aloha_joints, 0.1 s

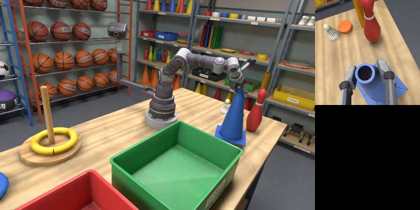R joints -54 47 52 66 -29 70 125, -104 326 248, -71 8 -70, 8 100 3, 32. Camera 754 575 532, -71 -57 -42, -66 75 9
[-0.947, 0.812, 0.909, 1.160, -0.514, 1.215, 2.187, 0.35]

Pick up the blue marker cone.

[-0.907, 0.734, 0.917, 1.100, -0.505, 1.132, 2.167, 0.00]
